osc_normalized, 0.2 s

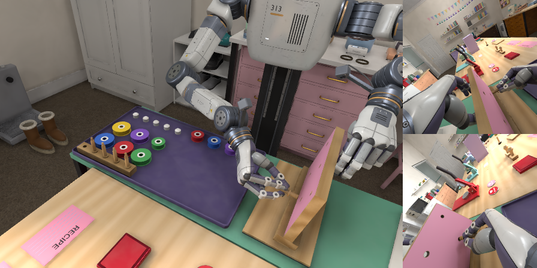R 636 137 89, 10 97 -22, 96 -16 -25, 0, tips 14 37 124, 23 46 124, 6 55 125, -10 41 60, -21 40 54. L 587 237 162, 28 -16 -95, -96 4 -29, 46, tips 15 -16 124, 24 -77 126, 7 -77 125, -10 -40 66, -21 -39 59. Base. Camera 1086 122 535, -73 -31 -60, -43 90 6

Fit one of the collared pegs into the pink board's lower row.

[0.001, 0.014, -0.004, 0.000, 0.000, 0.000, 1.00, 0.005, -0.007, 0.002, 0.000, 0.000, 0.000, 0.000, 0.000, 0.000, 0.000, 0.000, 0.000, 0.000, 0.000, 0.000, 0.000, 0.000, 0.000, 0.000, 0.000, 0.000, 0.04, 0.000, 0.000, 0.000, 0.000, 0.000, 0.000, 0.000, 0.000, 0.000, 0.000, 0.000, 0.000, 0.000, 0.000, 0.000, 0.000, 0.000, 0.000]
